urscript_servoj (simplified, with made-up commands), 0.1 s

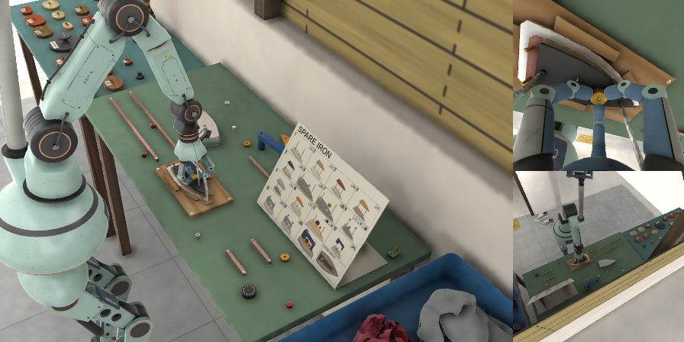R joints 4 26 130 -10 17 98, 347 -42 39, 0 -6 -100, -3 -100 6, 20, tips 0 -17 131, 16 9 131, -15 10 131. Torso joints 276. Base. Camera -221 -1389 1246, 39 67 -63, 86 -51 0
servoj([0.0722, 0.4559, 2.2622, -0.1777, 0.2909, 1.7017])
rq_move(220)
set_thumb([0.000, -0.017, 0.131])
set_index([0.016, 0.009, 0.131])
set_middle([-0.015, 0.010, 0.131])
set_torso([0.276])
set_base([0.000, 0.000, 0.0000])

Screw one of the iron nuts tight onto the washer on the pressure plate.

servoj([0.0741, 0.4566, 2.2644, -0.1684, 0.2842, 2.1735])
rq_move(247)
set_thumb([0.000, -0.007, 0.124])
set_index([0.001, 0.000, 0.121])
set_middle([-0.001, 0.001, 0.120])
